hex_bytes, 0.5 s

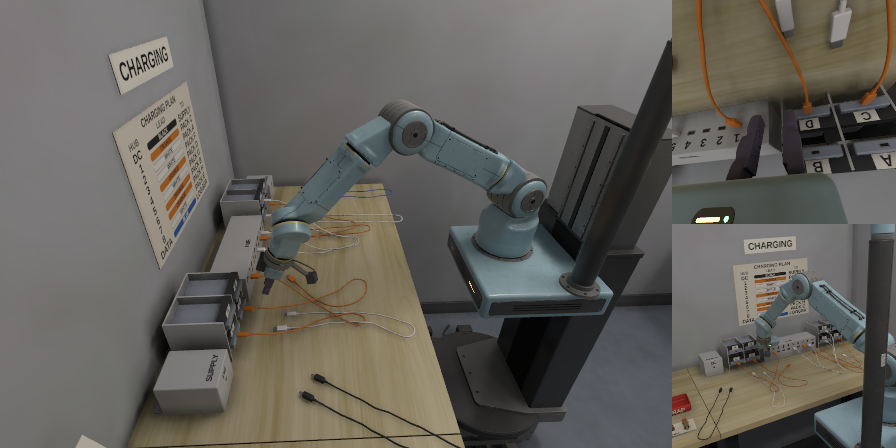R -182 629 695, -38 92 -1, 4 0 -100, 23. Base. Camera 707, -1 54 84, 100 2 0

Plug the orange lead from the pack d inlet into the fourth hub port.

B013ED6D47E18007A4AEE800800800
